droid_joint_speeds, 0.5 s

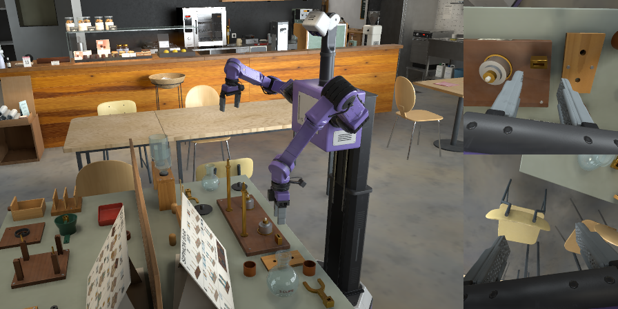R joints 143 98 62 127 29 150 -150, 361 -422 390, 7 -13 -99, 89 45 0, 94. L joints 137 38 5 123 -67 -36 48, 392 305 135, 1 0 -100, 19 98 0, 50. Torso joints 823. Base. Camera 959 1553 917, -27 -89 -36, -95 30 -2

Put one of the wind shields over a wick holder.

[0.00, 0.00, 0.00, 0.00, 0.00, 0.00, 0.01, 0.00, 0.32, 0.60, -0.55, -0.28, -0.04, -0.13, -1.12, 0.38, 0.000, 0.000, 0.000, 0.000]
